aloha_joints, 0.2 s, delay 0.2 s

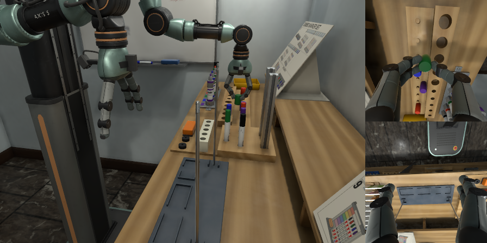R joints -32 2 135 1 -103 -89, 243 -242 997, 0 0 -100, 0 100 0, 126, tips 0 -75 146, 12 74 147, -12 74 147. L joints 13 5 73 5 -86 -1, 489 273 893, 0 0 -100, -100 0 0, 16, tips 0 17 145, 12 -16 146, -12 -17 146. Torso joints 930. Base. Camera 487 -690 1201, -21 89 -41, 97 22 -2
[0.234, 0.083, 1.277, 0.085, -1.509, -0.026, 0.13, 0.000, 0.017, 0.145, 0.012, -0.016, 0.146, -0.012, -0.017, 0.146, -0.552, 0.030, 2.348, 0.025, -1.797, -1.550, 1.00, 0.000, -0.075, 0.146, 0.012, 0.074, 0.147, -0.012, 0.074, 0.147, 0.930, 0.000, 0.000, 0.000]

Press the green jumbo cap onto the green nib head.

[0.092, 0.320, 1.530, 0.323, -1.625, -0.015, 0.01, 0.000, 0.003, 0.139, 0.012, -0.005, 0.143, -0.012, -0.006, 0.142, -0.550, 0.030, 2.346, 0.025, -1.797, -1.550, 1.00, 0.000, -0.075, 0.146, 0.012, 0.074, 0.147, -0.012, 0.074, 0.147, 0.930, 0.000, 0.000, 0.000]
